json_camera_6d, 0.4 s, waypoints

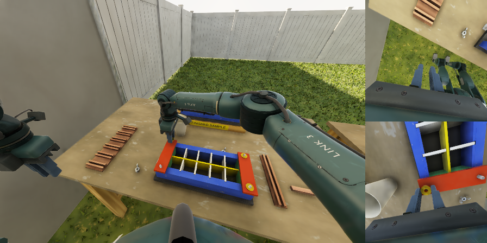R -55 79 587, 1 79 62, -24 60 -76, 25. L -369 140 340, 0 79 61, 100 1 0, 17. Base. Head 0 38. Camera 534, 0 -79 -62
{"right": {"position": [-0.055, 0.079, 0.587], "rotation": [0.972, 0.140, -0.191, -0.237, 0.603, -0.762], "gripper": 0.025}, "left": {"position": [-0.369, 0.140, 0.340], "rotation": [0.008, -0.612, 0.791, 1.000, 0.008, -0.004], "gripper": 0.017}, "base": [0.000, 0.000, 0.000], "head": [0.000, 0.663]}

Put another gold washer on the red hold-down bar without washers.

{"right": {"position": [-0.057, 0.084, 0.590], "rotation": [0.971, 0.155, -0.182, -0.239, 0.603, -0.761], "gripper": 0.000}, "left": {"position": [-0.369, 0.140, 0.340], "rotation": [0.010, -0.613, 0.790, 1.000, 0.010, -0.004], "gripper": 0.017}, "base": [0.000, 0.000, 0.000], "head": [0.000, 0.663]}
